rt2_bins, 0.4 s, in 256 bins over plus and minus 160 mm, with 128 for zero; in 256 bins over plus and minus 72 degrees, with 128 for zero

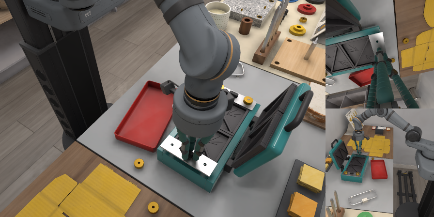R 638 -207 110, 0 0 -100, 47 -88 0, 15. Base. Camera 748 -508 647, -35 54 -77, 84 55 1

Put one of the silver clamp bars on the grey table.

0 122 80 126 129 128 114 237 128 128 128
